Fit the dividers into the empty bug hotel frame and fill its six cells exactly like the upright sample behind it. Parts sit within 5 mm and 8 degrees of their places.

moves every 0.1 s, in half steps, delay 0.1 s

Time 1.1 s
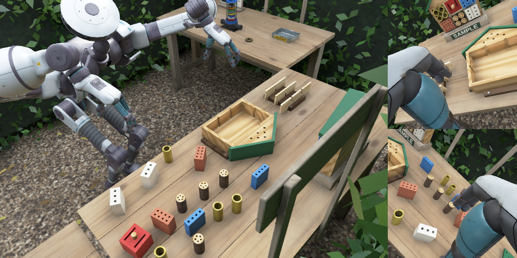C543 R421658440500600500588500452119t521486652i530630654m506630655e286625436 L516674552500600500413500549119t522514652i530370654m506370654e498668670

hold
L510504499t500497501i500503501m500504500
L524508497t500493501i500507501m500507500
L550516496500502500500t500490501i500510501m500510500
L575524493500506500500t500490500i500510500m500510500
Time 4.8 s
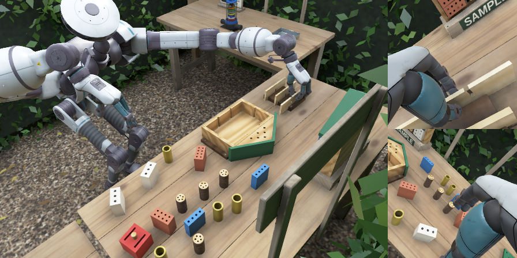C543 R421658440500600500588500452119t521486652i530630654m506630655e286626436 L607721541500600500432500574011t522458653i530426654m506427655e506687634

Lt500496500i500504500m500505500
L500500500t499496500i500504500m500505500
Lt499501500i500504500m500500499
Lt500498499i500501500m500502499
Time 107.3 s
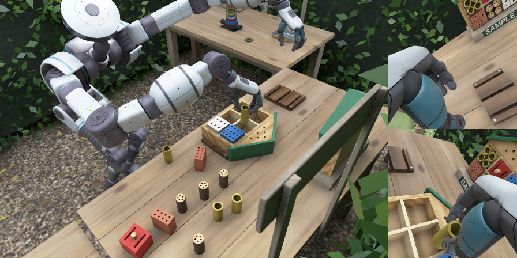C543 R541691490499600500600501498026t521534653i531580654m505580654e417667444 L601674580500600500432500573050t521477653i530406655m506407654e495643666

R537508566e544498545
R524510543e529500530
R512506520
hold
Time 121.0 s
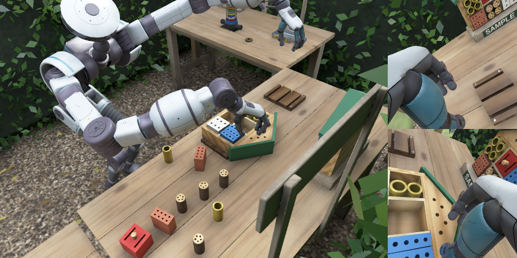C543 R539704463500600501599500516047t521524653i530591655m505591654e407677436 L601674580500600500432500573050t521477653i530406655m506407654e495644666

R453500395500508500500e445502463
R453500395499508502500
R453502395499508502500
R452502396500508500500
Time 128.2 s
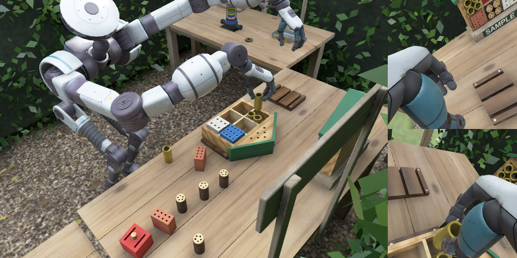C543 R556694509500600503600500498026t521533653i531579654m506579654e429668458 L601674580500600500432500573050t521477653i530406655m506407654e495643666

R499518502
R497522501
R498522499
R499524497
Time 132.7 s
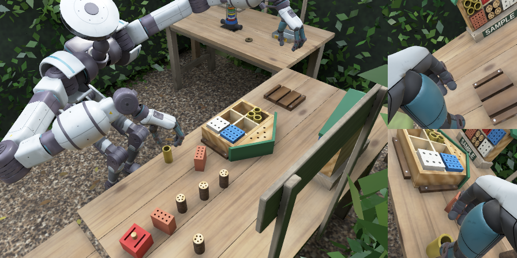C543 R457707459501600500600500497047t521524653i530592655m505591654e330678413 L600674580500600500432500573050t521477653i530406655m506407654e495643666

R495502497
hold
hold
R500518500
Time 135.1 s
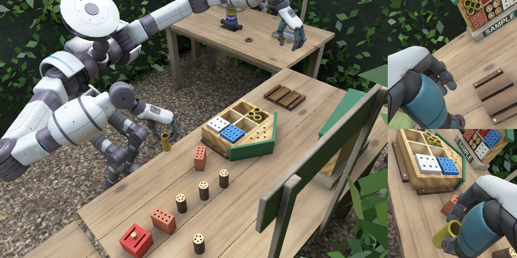C543 R457697459500600500600500497027t522534653i530582655m505581654e329676413 L600674580500600500432500573050t521477653i530406655m506407654e495643666

R583464536i499487496e603482504
R600486543t502521494i499486496m500492497
R606496544
R605502546t502523493i499485495
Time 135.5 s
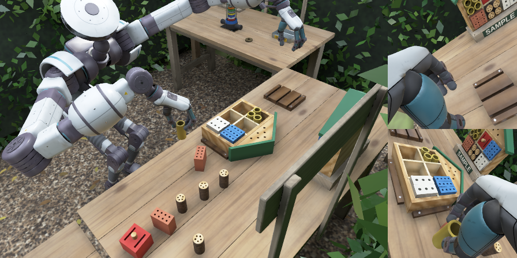C543 R475690466499600500600501498026t522534653i530581655m505581654e350671413 L601674580500600500432500573050t521477653i530406655m506407654e495643666

R605502546e606490526
R605502546
R605502546
R604504548
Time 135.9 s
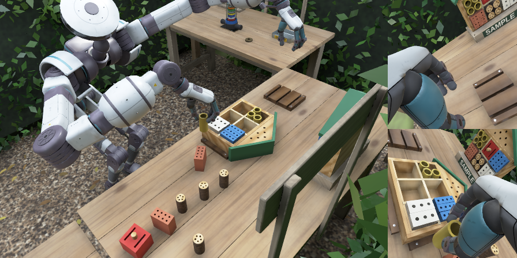C543 R497690475499600500600501497026t522535653i530581654m505581654e374670419 L600674580501600500432500573050t521477653i530406655m506407654e495643666

R605502546e598490546
R605502546
R606500544
R606502544
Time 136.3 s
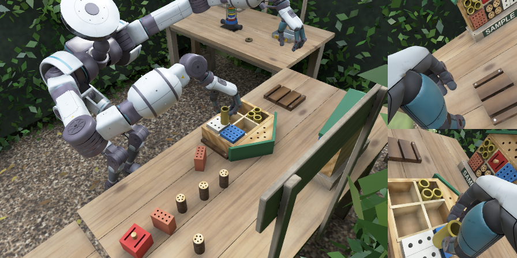C543 R520690485499600500600501498026t522535653i530581654m505581654e396668429 L601674580500600500432500573050t521477653i530406655m506407654e495643666

R605502546e585490565
R605502546e584488571
R604502543e581492574
R601508541e576496578
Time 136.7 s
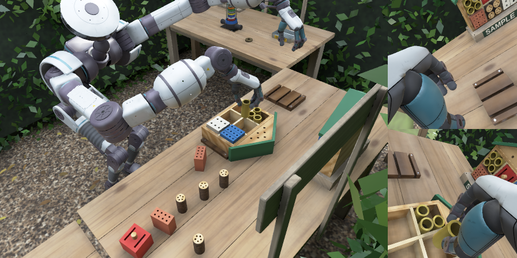C543 R542690495499600500600501498026t522535653i530581654m505581654e415666443 L601674580500600500432500573050t521477653i530406655m506407654e495643666

R593512539e568498576
R572506530e549496561
R545512518
R524502506
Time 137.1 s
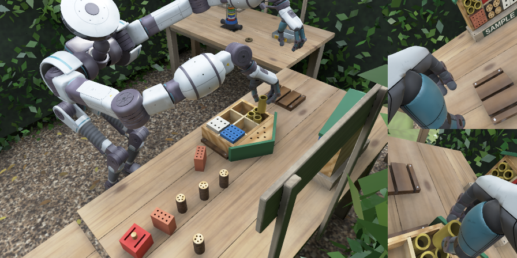C543 R560692502499600500600501497026t522535653i530581654m505581654e430665459 L601675580500600500432500573050t521477653i530406655m506406654e495643666

hold
hold
hold
R499508497501500498500
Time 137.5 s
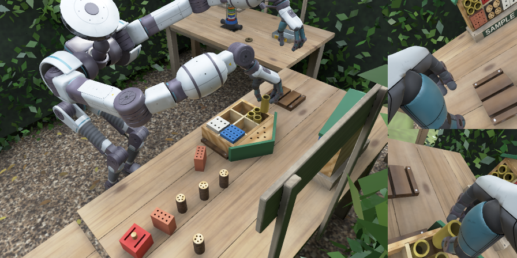C543 R561692502500600500600500497026t522535653i530581654m505581654e432665462 L601674580500600500432500573050t521477653i530406655m506406654e495643666

R500516496
R500522496
R499522497t501522493
R498522499
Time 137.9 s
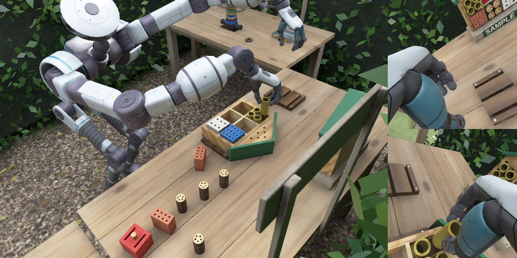C543 R561696502500600500600500497026t522535653i530581654m505581654e431667460 L601674580500600500432500573050t521477653i530406655m506406654e495643666

R497520501
R498522504
R499526502
R500532500
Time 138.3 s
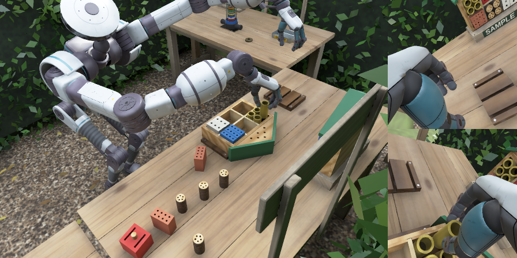C543 R561700502501600500600499497026t522535653i530581654m505581654e431670459 L601674580500600500432500573050t521477653i530406655m506406654e495643666

R503534499e497514496
R502528501e497508496
R502518501
R500512500
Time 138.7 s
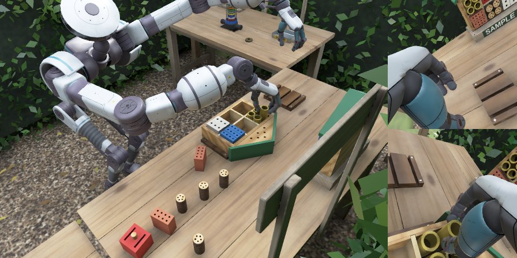C543 R561707502500600500600500497026t522535653i530581654m505581654e431673459 L601674580500600500432500573050t521477653i530406655m506406654e495643666

R500512500
hold
R500504500
hold
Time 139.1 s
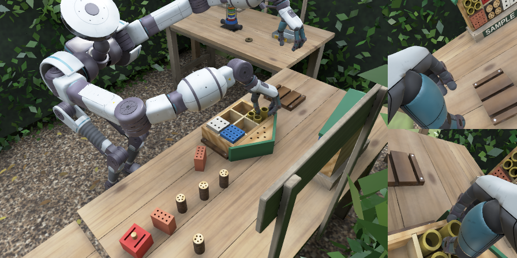C543 R562709502500600500600500497026t522535653i530581654m505581654e431674459 L601674580500600500432500573050t521477653i530406655m506406654e495643666

hold
R500498500t500517496i500489497m501494498
Rt500506499i500496499m500498499
R500498500t500499500i500501500m500501500
hold
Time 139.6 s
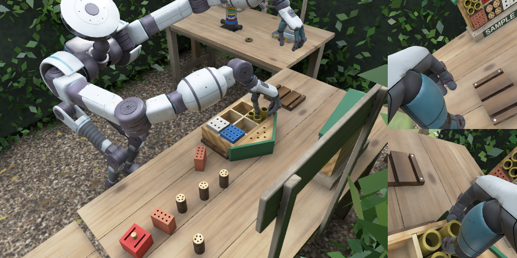C543 R562709502500600500600500497029t522533653i530582654m505581654e431674459 L601674580500600500432500573050t521477653i530406655m506406654e495643666

R500498500i500501500m500501500
R500496500i500499500m500499500
R500486500t500499500i500501500m500501500
R496476495t500495500i500505500m500506500
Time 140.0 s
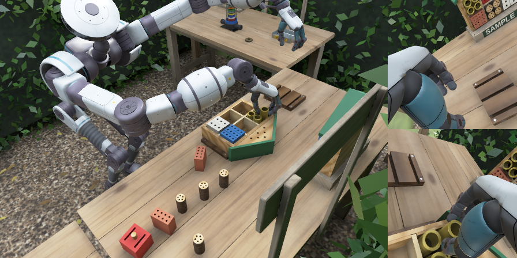C543 R562707502500600500600500497031t522532653i530584655m505582655e431674459 L601674580500600500432500573050t521477653i530406655m506406654e495643666

R481474485t500490500i499510500m501511500
R461482472t500493500i500507500m501508500
R441490454500502500500i500503500e448498440
R425498441500504500500e435500428
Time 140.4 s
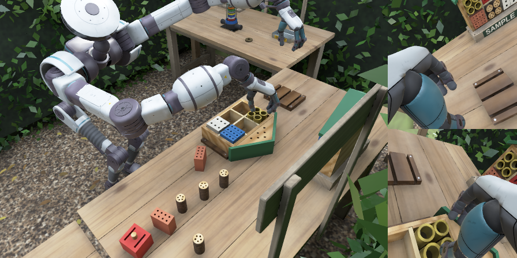C543 R556704498501600500600499497048t522524653i530592655m506592655e427673455 L601674580500600500432500573050t521477653i530406655m506406654e495643666

R416500436502506501500e425502425
R414500437502506501500e422506430
R412500436501506503500e419506435
R412500436501506503500e419504440
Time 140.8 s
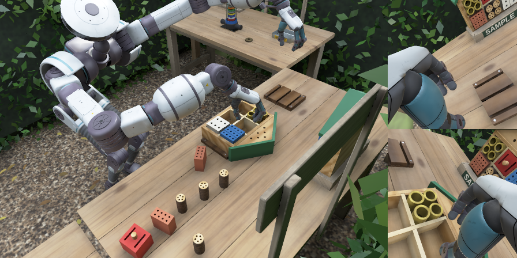C543 R538703485501600500600499493048t522524653i530592655m506592655e412673439 L601674580500600500432500573050t521477653i530406655m506406654e495643666

R415504435501506503500e417504443
R415504435501506503500
R415502435501506503500
R412500436501506503500
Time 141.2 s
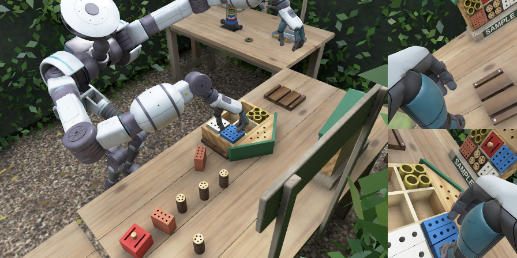C543 R517704470501600500599499488048t522524653i530592655m506592655e389675425 L601674580500600500432500573050t521477653i530406655m506406654e495643666

R412502436499506502500e410500460
R415506435499506502500e410498465
R420510438501506503500e413504471
R428514445501504503500e419506477
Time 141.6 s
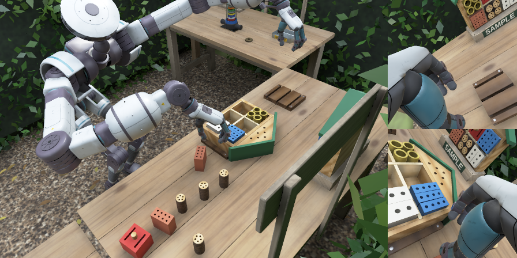C543 R501705458501600499599499484048t522524653i530592655m506592655e374676418 L601674580500600500432500573050t521477653i530406655m506406654e495644666

R445514459
R464512474
R483506489
hold
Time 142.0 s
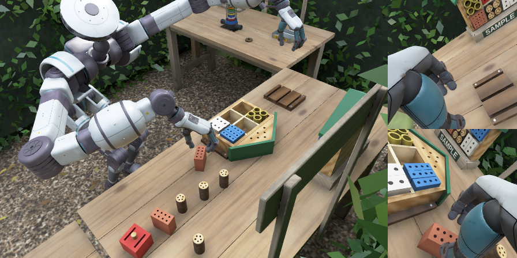C543 R490707450500600500599500483048t522524653i530592655m506592655e359677415 L600674580500600500432500573050t521477653i530406655m506406654e495643666

hold
R502500501500502500500
hold
R500500500
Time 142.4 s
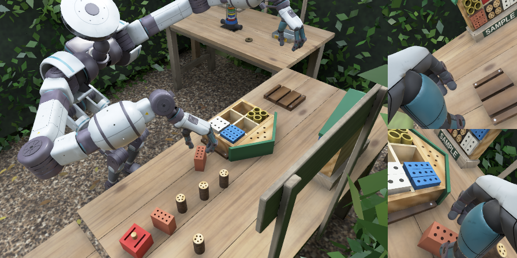C543 R490707451500600500598500482048t522524653i530592655m506592655e359677415 L601674580500600500432500573050t521477653i530406655m506406654e495643666

R501502498
R501518498
R500536500
R500546500
R500542500t500503500i500498500m500498500
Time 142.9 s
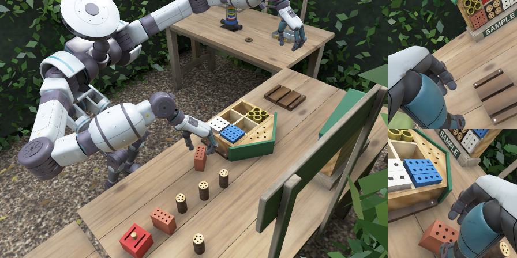C543 R490711451500600500598500482048t522524653i530592655m506592655e359679415 L601674580500600500432500573050t521477653i530406655m506406654e495643666

R500528500500498500500t500506500i500495500m500495500
R500512500i500495500m500495500
Rt500505500i500495500m500495500
R498502499t500504500i500495500m500495500
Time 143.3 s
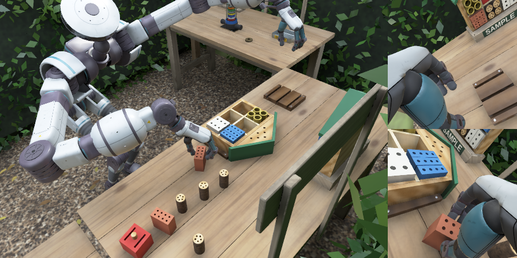C543 R490717451500600500599500483039t522529653i530588655m506588655e358682415 L601674580500600500432500573050t521477653i530406655m506406654e495643666

Rt500499500i500495500m500495500
R500502500i500499500m500498500
Rt500508498i500495499m500498499
Rt501519496i500490497m500496498
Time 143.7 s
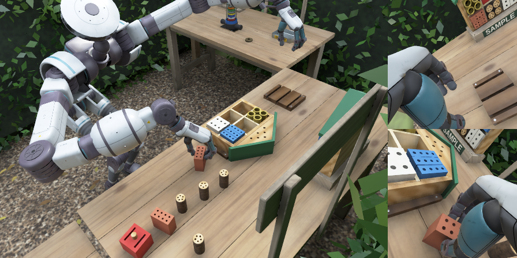C543 R490717450500600500599500483035t522529653i530584655m506584655e358682415 L601674580500600500432500573050t521477653i530406655m506406654e495643666

Rt502524494i499485496m500493497
R500498500
R500484500t502523494i499485496m500492498e500486500
R500464500
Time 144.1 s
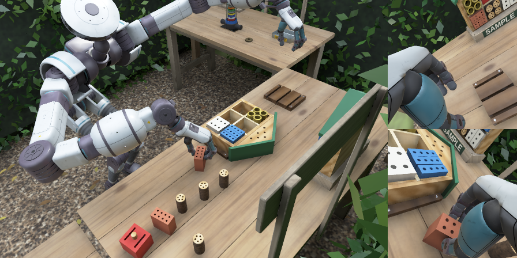C543 R490718450500600500599500483031t522532653i529583655m506583654e358682415 L601674580500600500432500573050t521477653i530406655m506406654e495643666

R500434500
R502412501
R507404508500502500500e527462505
R514412521e536460508
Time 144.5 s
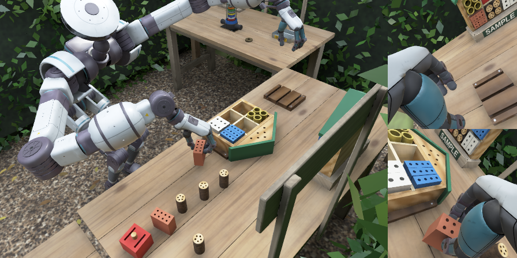C543 R490706450500600500599500483031t522532653i529583655m506583655e359677415 L601674580500600500432500573050t521477653i530406655m506406654e495643666

R530436546499508502500e558462515
R545456568500516500500e578468524
R556478585500522500500e592476532
R559492592500526500500e595474538
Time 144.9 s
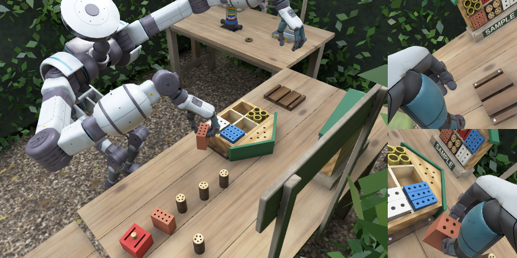C543 R497691461500600500597501475031t522532653i529583655m505583655e375668419 L601674580500600500432500573050t521477653i530406655m506406654e495643666

R561500593500526500500e600476546
R561498593498526499500e600482550
R561498593498526499500e601480557
R561498593498526499500e601476566
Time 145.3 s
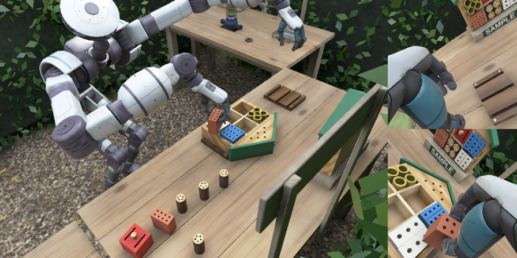C543 R509691478499600500591501458031t522532653i529583655m505583655e391665427 L601674580500600500432500573050t521477653i530406655m506406654e495643666

R559498592498524499500e598478571
R558498593498524499500e595484577
R558500593500526500500e595484586
R561498593500524500500e589478592
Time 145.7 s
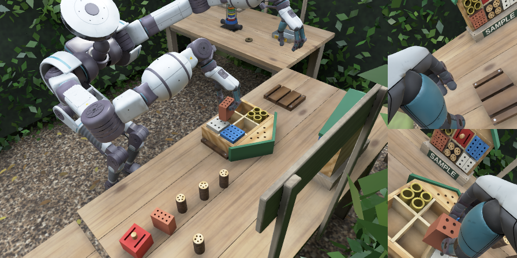C543 R522691498499600500581501442031t522532653i529583655m505583655e413661441 L601675580500600500432500573050t521477653i530406655m506407654e495644666

R557502588498522499500e577488588
R551504578498518499500e565494581
R538506560498512499500e544498561
R525504538e526496539
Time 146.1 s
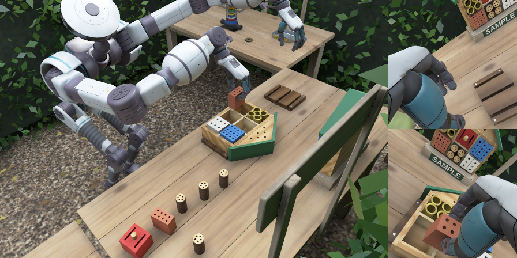C543 R535692516499600500571501429031t522532653i529583655m505583655e430658460 L601675580500600500432500573050t521477653i530406655m506406654e495644666

R511502517t501522494m501492497
hold
hold
hold
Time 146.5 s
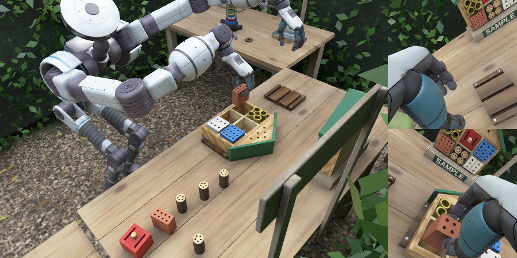C543 R538693521499600499569500428031t521532653i529583655m506583655e434658466 L601674580500600500432500573050t521477653i530406655m506406654e495643666

R501506498
R502516496499498502500
R501524498
R500524500
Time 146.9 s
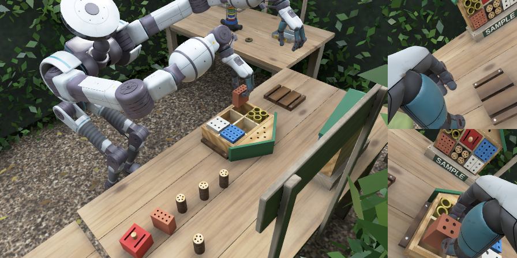C543 R538694521499600499570500428031t521532653i529583655m506583655e434659466 L601674580500600500432500573050t521477653i530406655m506406654e495643666

R500528500
R500530500
R497534501e498514495
R497536501e498514495
